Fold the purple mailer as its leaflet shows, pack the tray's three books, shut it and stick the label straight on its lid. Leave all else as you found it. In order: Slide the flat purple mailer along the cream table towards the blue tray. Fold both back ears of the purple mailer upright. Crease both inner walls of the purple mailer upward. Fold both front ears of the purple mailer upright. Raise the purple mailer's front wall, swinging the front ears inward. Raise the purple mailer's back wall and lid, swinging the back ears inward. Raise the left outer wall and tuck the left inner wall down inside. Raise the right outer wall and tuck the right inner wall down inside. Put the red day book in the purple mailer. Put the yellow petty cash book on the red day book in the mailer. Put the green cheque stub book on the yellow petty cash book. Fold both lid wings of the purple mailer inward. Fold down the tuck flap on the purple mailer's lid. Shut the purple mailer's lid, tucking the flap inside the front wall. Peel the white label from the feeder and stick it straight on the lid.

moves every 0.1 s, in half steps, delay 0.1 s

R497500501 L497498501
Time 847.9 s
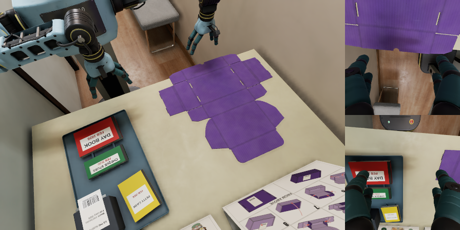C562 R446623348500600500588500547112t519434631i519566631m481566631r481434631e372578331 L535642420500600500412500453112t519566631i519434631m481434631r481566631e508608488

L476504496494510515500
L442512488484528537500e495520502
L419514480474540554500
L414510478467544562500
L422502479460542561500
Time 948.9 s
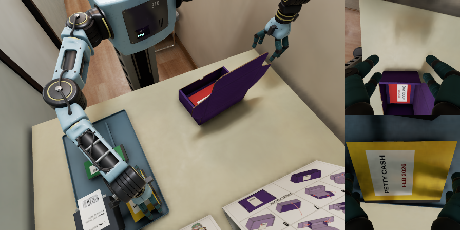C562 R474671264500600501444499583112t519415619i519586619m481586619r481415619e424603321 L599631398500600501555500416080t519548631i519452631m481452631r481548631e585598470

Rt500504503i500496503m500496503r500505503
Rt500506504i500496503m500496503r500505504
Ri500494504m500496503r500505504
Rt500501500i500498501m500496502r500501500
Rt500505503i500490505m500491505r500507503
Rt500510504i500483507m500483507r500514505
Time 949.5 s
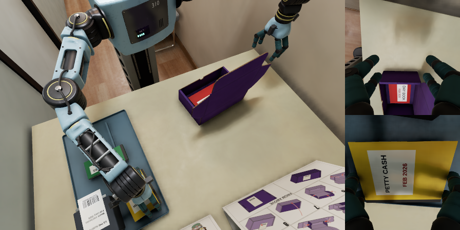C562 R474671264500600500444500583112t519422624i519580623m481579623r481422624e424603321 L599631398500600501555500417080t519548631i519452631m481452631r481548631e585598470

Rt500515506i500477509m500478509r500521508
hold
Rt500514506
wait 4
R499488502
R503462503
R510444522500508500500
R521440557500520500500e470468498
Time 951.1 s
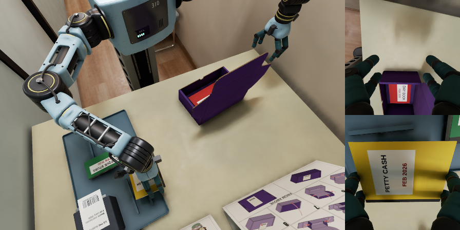C562 R481659282500600499464500593112t519424625i519578624m481578624r481424624e416596321 L599632398500600501555500417080t519548631i519452631m481452631r481548631e585598470

R541476622502546501500
R543476623503546499500
R544476621503544499500
R544478621503544499500e533482499
R546478620502544501500
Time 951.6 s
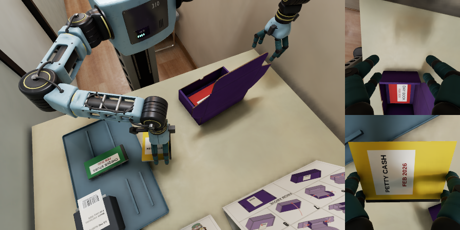C562 R491654308500600499498501600112t519424625i519578624m481578624r481424624e416594321 L599631398500600501555500416080t519548631i519452631m481452631r481548631e585598470

R552480618502546501500
R557480616502546501500
R565482611503546499500
R573482603501544498500
R582486598501544498500e598484520
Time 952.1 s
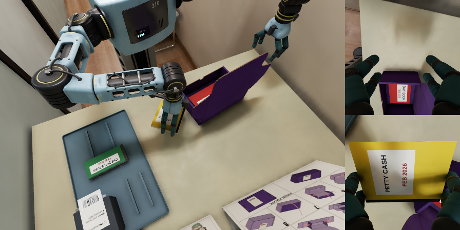C562 R504650333499600500533501594112t519424625i519578624m481578624r481424624e428591322 L599632398500600501555500416080t519548631i519452631m481452631r481548631e585598470

R589490591501544498500t500514506i500479508m500481508
R595496582503546499500
R603502575503546499500
R606508567501546498500
R610512563501544498500e610506569
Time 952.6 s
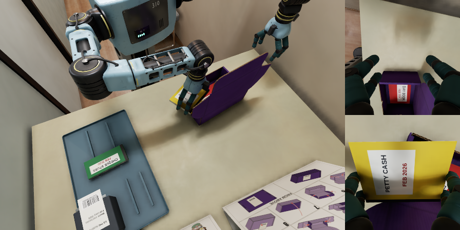C562 R524649352499600500563501577112t519424625i519578624m481578624r481424624e452589328 L599632398500600501555500417080t519548631i519452631m481452631r481548631e585598470

R602514552499540497500
R587512542499534497500
R557508529499524497500
R530504515
R508500506
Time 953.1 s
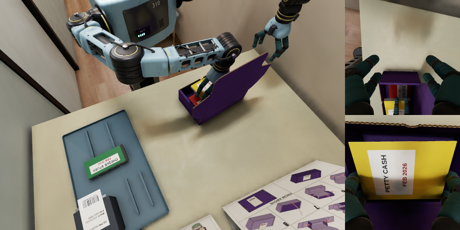C562 R545651362498600500583501556112t519424625i519578624m481578624r481424624e472591342 L599632398500600501555500417080t519548631i519452631m481452631r481548631e585598470

hold
R497498501501500498500
hold
R501512494
R503536482500502500500
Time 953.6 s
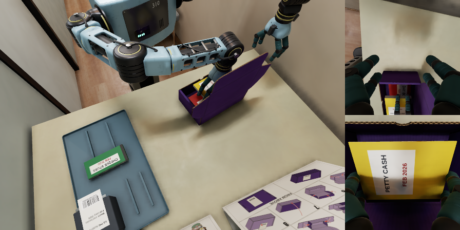C562 R547652363499600500584500555112t519424625i519578624m481578624r481424624e473591343 L599632398500600501555500416080t519548631i519452631m481452631r481548631e585598470

R502562479
R500578485
R498576495
R498560499
R497538501e504512506
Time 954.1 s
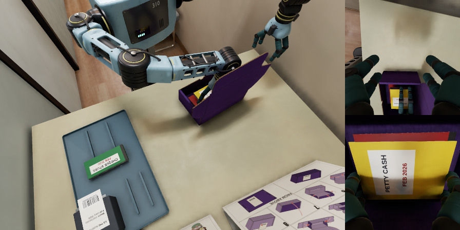C562 R548665360499600501584501554112t519424625i519578624m481578624r481424624e474598343 L599632398500600501555500416080t519548631i519452631m481452631r481548631e585598470

Re505506504
hold
R496500500
hold
hold
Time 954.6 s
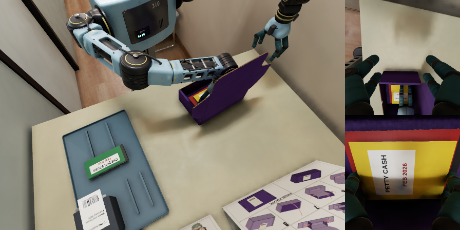C562 R548670360500600501584500554112t519424625i519578624m481578624r481424624e474600343 L599631398500600501555500416080t519548631i519452631m481452631r481548631e585598470

R497496501t500507503i500490505m500491504r500509504
R499486502t500499500i500501500m500499500r500499500
R499460502t500498498i500502498m500502498r500498498
R497430503t500496497i500503497m500503497r500496497
R486406498500496500500m500504497
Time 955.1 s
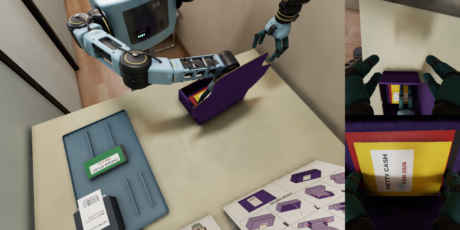C562 R548666360500600500584500554112t519423624i519579623m481579623r481423624e474599344 L599632398500600501555500416080t519548631i519452631m481452631r481548631e585598470

R472398490500492500500t500496498i500503498r500496498e476448479
R441424475500480500500m500502499e453456458
R411458459500470500500t500498499e422468438
R391484449502462501500
R383494443502460501500
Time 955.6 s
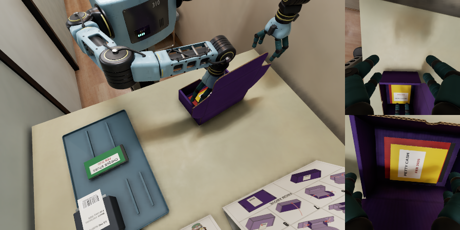C562 R537650355500600500576500565112t519418621i519582621m481582621r481418621e465590336 L599632398500600501555500417080t519548631i519452631m481452631r481548631e585598470

R383496443501458503500
R384498441501458503500e390502453
R387500438501458503500e388500463
R386502436499458502500e388504471
R388504432499458502500e384506481
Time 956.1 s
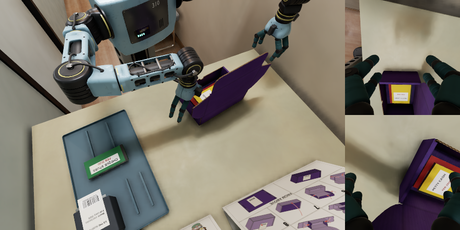C562 R512649342501600501552499585112t519418621i519582621m481582621r481418621e440589324 L599632398500600500555500417080t519548631i519452631m481452631r481548631e585598470

R389506430499458502500e385508490
R391506429501458503500
R391506429501458503500
R392506427501458503500
R392506427499460502500
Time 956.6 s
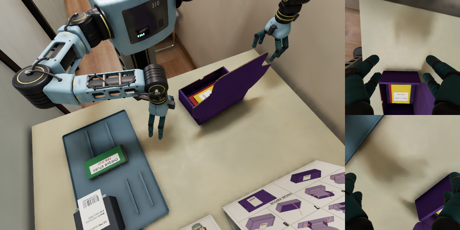C562 R488650327500600501523499597112t519418621i519582621m481582621r481418621e414591322 L599631398500600501555500416080t519548631i519452631m481452631r481548631e585598470

R394506428499460502500
R393506430499458502500
R391508429499458502500
R391508429499458502500
R391508429499458502500
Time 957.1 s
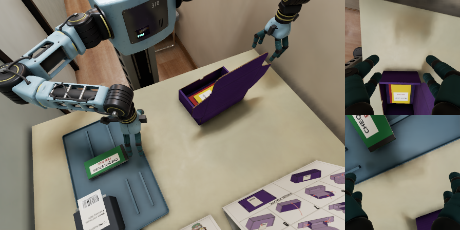C562 R465651311500600501491499600112t519418621i519582621m481582621r481418621e392595328 L599631398500600501555500416080t519548631i519452631m481452631r481548631e585598470

R392506427499458502500
R394506428499460502500
R397506432499462502500
R412506442499466502500
R429504457500472500500
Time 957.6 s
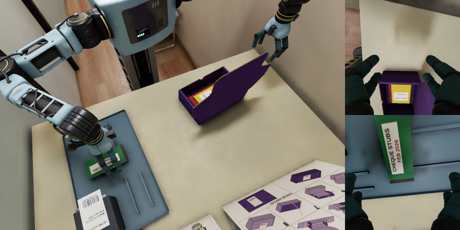C562 R442652296500600501461499592112t519418621i519582621m481582621r481418621e379598337 L599631398500600501555500416080t519548631i519452631m481452631r481548631e585598470

R458502475
R481500489 L499500502
R494498498497498501500
hold
hold
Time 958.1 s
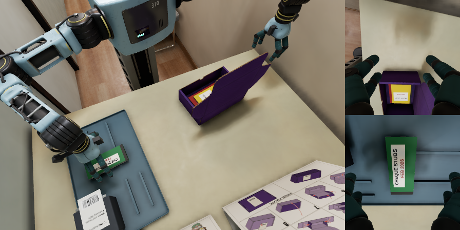C562 R435653291500600501452499588112t519418621i519582621m481582621r481418621e376599340 L599632398500600501555500417080t519548631i519452631m481452631r481548631e585598470

R499506502t500507505i500493505m500493505r500506504
R499512502t500513509i500487509m500487509r500512508
R499518502t500512508i500488508m500488508
R500522500t500513506i500487507m500488507r500512507
R500526500t500513503i500487504m500487504r500513504
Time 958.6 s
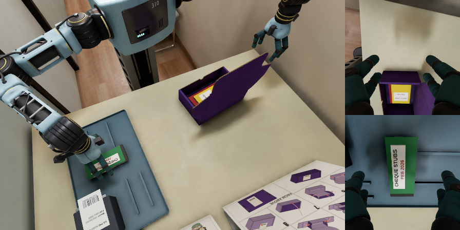C562 R435655291500600500452500588112t519429629i519572628m481572628r481428628e376599340 L599632398500600501555500416080t519548631i519452631m481452631r481548631e585598470

R499530502t500512502i500487503m500487503r500512503
R499530502t500514501i500488501m500490501r500510501
R499528502t500510500i500488500m500488500r500513500
R500524500t500504500i500491500m500491500
R499524502t500503500i500496500m500496500r500505500
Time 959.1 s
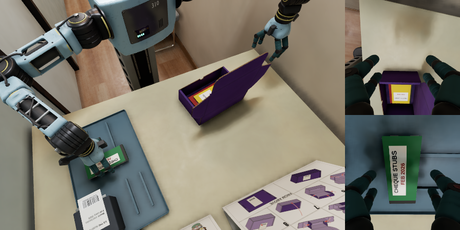C562 R435662291500600500452499588090t519448631i519554631m481555631r481445631e376599339 L599631398500600501555500416080t519548631i519452631m481452631r481548631e585598470

R499522502t500500499i500500499
R499520502t500508500i500490501m500491501r500509501
R499520502t500501500i500498500m500498500r500502500
R499518502t500509501i500487501m500487501r500514501
R499516502t500497500i500503499m500502499r500498499
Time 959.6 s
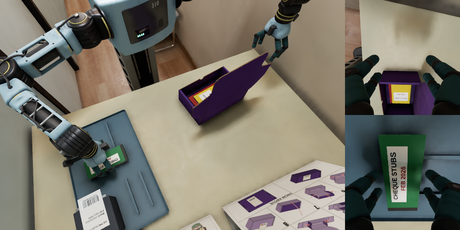C562 R435667291500600500452499588079t519452631i519547632m481548632r481452632e377600339 L599631398500600501555500416080t519548631i519452631m481452631r481548631e585598470

R499512502
R499508502i500506499
Rr500496500
hold
hold
hold
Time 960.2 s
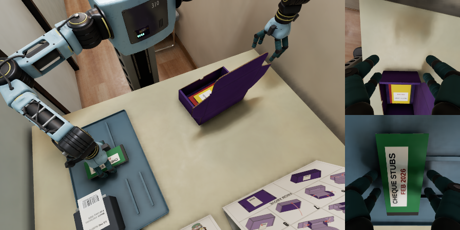C562 R435669291500600500452500588084t519450631i519550631m481550631r481450631e377600339 L599632398500600501555500416080t519548631i519452631m481452631r481548631e585598470

Rt500505500i500494500m500495500r500505500
hold
Rt500505500m500495500
Rt500505500i500494500m500495500r500505500
Rt500505500i500494500m500495500r500505500
Rt500505500m500495500r500505500
Rt500505500i500499500m500495500r500505500
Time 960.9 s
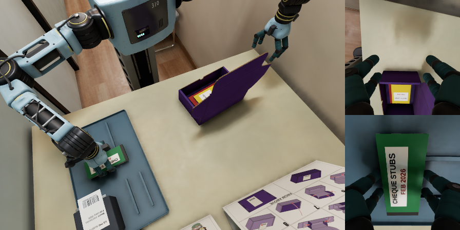C562 R435669291500600500452500588069t519457631i519542631m481543631r481456631e377600339 L599632398500600501555500416080t519548631i519452631m481452631r481548631e585598470

Rt500499500m500495500r500500499
Rt500504500i500493500m500494500r500506500
Rt500508499i500485499m500487499r500512499
Rt500513499i500480498m500482498r500519499
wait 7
R498484504
R499460506
R515442520
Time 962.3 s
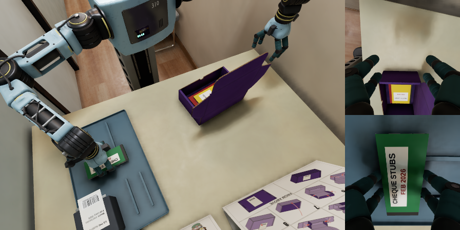C562 R435669291500600500452500588065t519459631i519540631m481540631r481459631e377600339 L599632398500600501555500416080t519548631i519452631m481452631r481548631e585598470

R545442541
R572452559
R590466574502498501500
R599474579
R601478583
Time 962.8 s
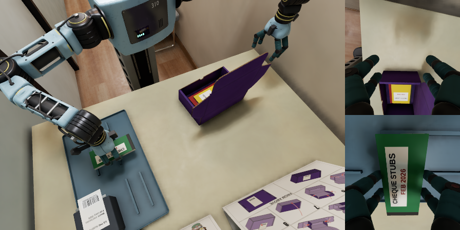C562 R446658300500600500452500588065t519459631i519540631m481540631r481459631e379599337 L599631398500600501555500417080t519548631i519452631m481452631r481548631e585598470

R601478583500498500500e563490460
R601478585e572488459
R601478583501496498500e583486459
R601478583
R600478582
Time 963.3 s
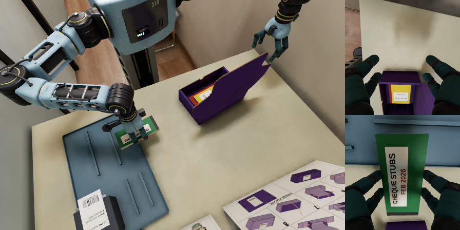C562 R466654316499600500451500587065t519459631i519540631m481540631r481459631e393597328 L599631398500600501555500417080t519548631i519452631m481452631r481548631e585598470

R600478582501498498500
R601480583
R601480583501498498500e619486486
R602482581e622482496
R603484579501498498500e622486505
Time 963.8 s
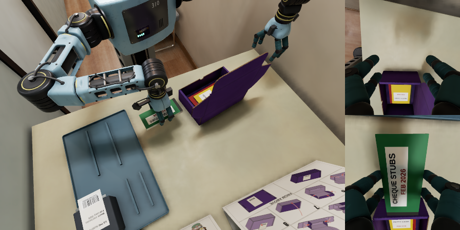C562 R492649335499600500449500586065t519459631i519540631m481540631r481459631e417595321 L599632398500600501555500416080t519548631i519452631m481452631r481548631e585598470

R606488576501498498500e626492515
R607490575501498498500e624492525
R609496571501498498500e622496535
R610502567501498498500e620502545
R614508564e615502556
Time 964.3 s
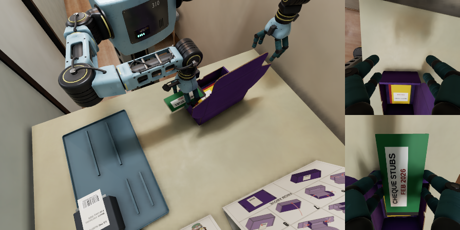C562 R516646351499600500448499585065t519459631i519540631m481540631r481459631e444592325 L599632398500600501555500416080t519548631i519452631m481452631r481548631e585598470

R615512561501498498500
R606512552
R590510543500498496500
R561508531500498496500
R530504515
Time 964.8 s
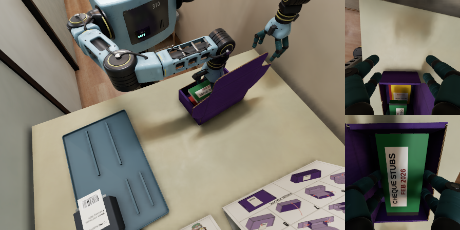C562 R540649364498600501447498585065t519459631i519540631m481540631r481459631e468594338 L599632398500600501555500416080t519548631i519452631m481452631r481548631e585599470

hold
R500498500
hold
hold
hold
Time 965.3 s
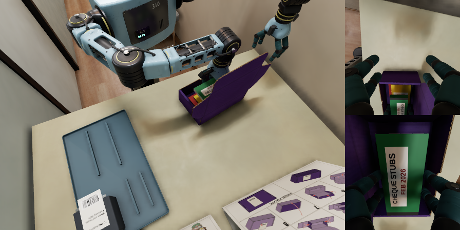C562 R544650366499600501446499584065t519459631i519540631m481540631r481459631e472594341 L599632398500600501555500416080t519548631i519452631m481452631r481548631e585599470

R498498499
R497498497
hold
hold
hold
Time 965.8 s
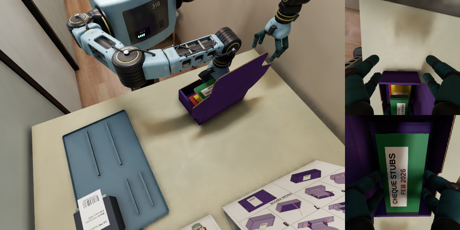C562 R544650365500600501446499584065t519459631i519540631m481540631r481459631e472594341 L599632398500600501555500416080t519548631i519452631m481452631r481548631e585599470

R501520492
R506544487
R506564487
R501568494e505528504
R498556499
R496540500
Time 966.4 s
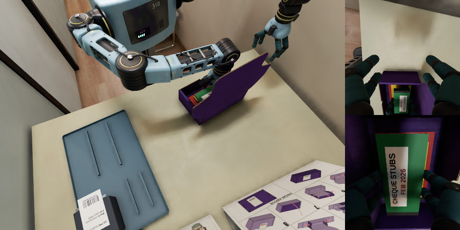C562 R546658364499600501446499584065t519459631i519540631m481540631r481459631e472599342 L599632398500600501555500416080t519548631i519452631m481452631r481548631e585598470

hold
R496508500
hold
hold
hold
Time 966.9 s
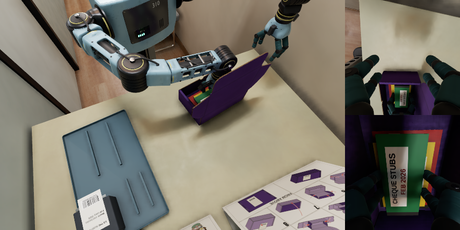C562 R545665363500600501446499584065t519459631i519540631m481540631r481459631e472601342 L599632398500600501555500417080t519548631i519452631m481452631r481548631e585598470

hold
R498502499
R498506499
R497508501
R497498501
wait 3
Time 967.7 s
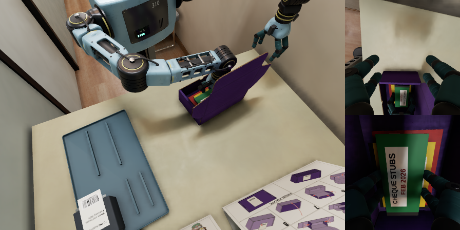C562 R546665363500600500446500584065t519459631i519540631m481540631r481459631e472601342 L599632398500600501555500416080t519548631i519452631m481452631r481548631e585598470

R496498500
hold
R496494500t500506500i500490500m500490500r500509500
R497486501t500501500i500499500m500499500r500501500
R497468501t500498500i500502500m500502500r500498500
R497444501t500496500i500504500m500504500r500496500
R497430501t500494500i500506500m500506500r500494500
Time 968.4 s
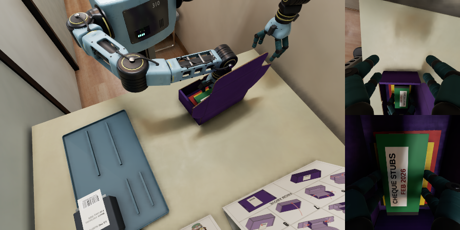C562 R545663363499600501446499584068t519458631i519542631m481542631r481458631e472601342 L599632398500600501555500416080t519548631i519452631m481452631r481548631e585598470

R495432502t500494500i500506500m500506500r500494500
R495448502t500497500i500504500m500504500r500497500
R497470501i500501500
hold
hold
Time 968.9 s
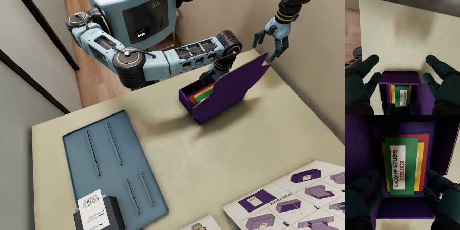C562 R545650364500600500446499584079t519452631i519548631m481547631r481453631e472595341 L599632398500600501555500417080t519548631i519452631m481452631r481548631e585598470

hold
R477496492501500498500t500505500i500495500m500495500r500504500 L497498497499498502500t500496500i500505500m500504500r500496500
R456494485e464490467 L499498491498498504500r500495500
R432490475502500496500t500505500i500495500r500504500 L500498485495496507500t500496500
R418488467504500495500t500505500i500495500m500495500r500504500 L502498481494496508500t500496500i500505500m500504500r500495500
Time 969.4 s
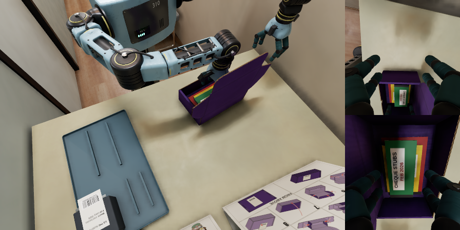C562 R543650363500600501446500584073t519456631i519545631m481545631r481455631e469595339 L599632397499600500556501417075t519546631i519455631m481454631r481545631e585598469

R409484463505500493500t500505500i500495500m500495500r500504500 L502498481494494508500t500495500i500505500m500504500r500495500
R406484461504500495500t500505500i500495500m500495500r500504500 L502498479493494510500i500505500m500504500r500495500
R404484459504500495500t500505500i500495500m500495500r500505500 L502498479493494510500t500495500i500505500m500504500r500495500
R405484457504502495500t500505500i500495500m500495500r500505500 L502498479493494510500t500495500i500505500m500504500r500495500
R409482454504500495500t500505500i500495500m500495500r500505500e401500468 L501498478492494508500t500495500i500505500m500504500r500495500
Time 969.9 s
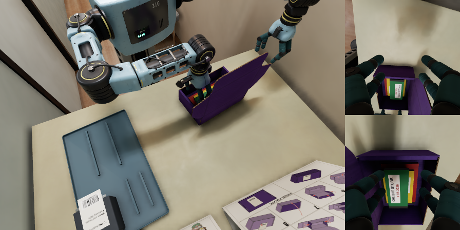C562 R526647356505600503446500584061t519462631i519539631m481539631r481459631e449594326 L600631393492600496558501419064t519540631i519460631m481459631r481540631e585599466

R411480449504500495500t500505500i500495500m500495500r500505500e399498476 L501498477492494508500t500495500i500505500m500504500r500495500
R418476443504500495500t500505500i500495500m500495500r500505500e402496484 L502498475495496507500t500495500i500505500m500505500r500495500
R426474435504500495500t500505500i500495500m500495500r500505500e408500491 L502500470t500495500i500505500m500505500r500495500
R438468426504500495500t500505500i500495500m500495500r500505500e416496497 L503498468499498502500t500495500i500505500m500505500r500495500
R454462419504500495500t500505500i500495500m500495500r500505500 L503498468t500495500i500505500m500505500r500495500
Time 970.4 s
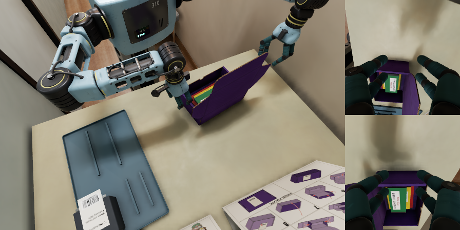C562 R506642344510599506447500585046t519470631i519532631m481532631r481466631e426594321 L601631387486599491562502421049t519532631i519467631m481465631r481532631e585599461

R474456415504500495500t500505500i500495500m500495500r500505500 L502498470t500495500i500505500m500505500r500495500
R494454417t500505500i500495500m500495500r500505500 L502500470498500499500t500495500i500505500m500505500r500495500
R519462425502500496500t500505500i500495500m500495500r500506500 L502500475t500494500i500505500m500506500r500494500
R542474438t500505500i500495500m500495500r500506500 L502500479t500494500i500505500m500506500r500494500
R549486452t500505500i500495500m500495500r500506500 L501498483t500494500i500506500m500506500r500494500
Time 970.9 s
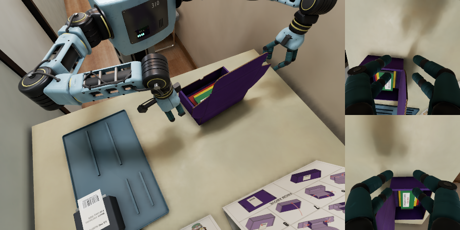C562 R501633326514599510446499584032t519477631i519525631m481526631r481473631e418592321 L602632380485598491562502422035t519525631i519474631m481471632r481526631e585599454

R545494467t500505500i500495500m500495500r500506500 L499498487t500494500i500505500m500506500r500494500
R528498481t500505500i500495500m500495500r500506500 Lt500494500i500505500m500506500r500494500
Rt500505500i500495500m500495500r500506500 Lt500494500i500505500m500506500r500494500
Rt500505500i500495500m500495500r500506500 Lt500494500i500505500m500506500r500494500
Rt500505500i500495500m500495500r500506500 Lt500494500i500505500m500506500r500494500
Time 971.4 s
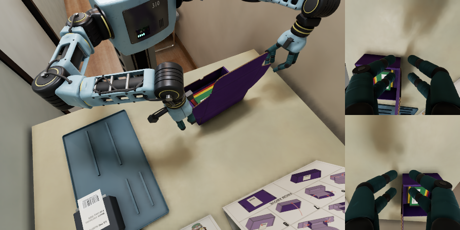C562 R509632318514599510446499584018t519485631i519518631m481519631r481482631e426592321 L602632377485598491562502422019t519516631i519481631m481480632r481517631e584598452

Rt500505500i500495500m500495500r500506500 Lt500494500i500505500m500506500r500494500
Rt500505500i500495500m500495500r500506500 Lt500494500i500505500m500506500r500494500
Rt500505500i500495500m500495500r500506500 Lt500494500i500505500m500506500r500494500
R499500502t500505500i500495500m500495500r500506500 Li500505500m500506500r500494500
Rt500504500i500495500m500495500r500506500 Li500505500m500506500r500495500
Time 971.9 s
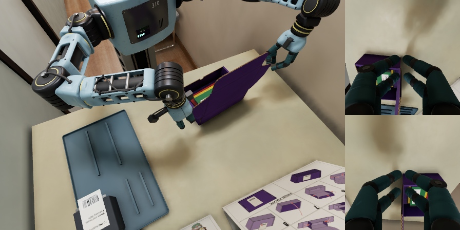C562 R509632318514599509446500584004t519492631i519511631m481512631r481490631e426592321 L602632377485598491562502422003t519507631i519488631m481488632r481509631e584598452

Ri500495500m500495500 Li500505500m500506500
Ri500498499m500498499r500502499 Li500506500
Rt500510495i500486493m500486493r500514493 Lt500492496i500511495m500512494r500488494
Rt500505498i500494497m500494497r500507497 Li500512494m500512494r500487494
Rm500495498r500506498 Lt500496498i500504497m500505497r500494497
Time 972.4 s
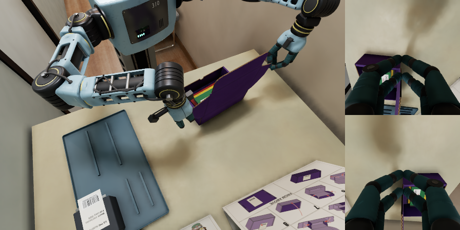C562 R509632318515599509446500584000t519496631i519507631m481507631r481495631e426592321 L602632377485598491562502422000t519505631i519493632m481494632r481505632e585598452

Rr500505498 Li500504498
Rt500503499 Li500504498
Ri500495498
R504498506t500503498m500496498 L492498499
R513498514r500505497 L482498492
R515498522 L472498494t500498498
R505500528t500502499r500504498 L472500505
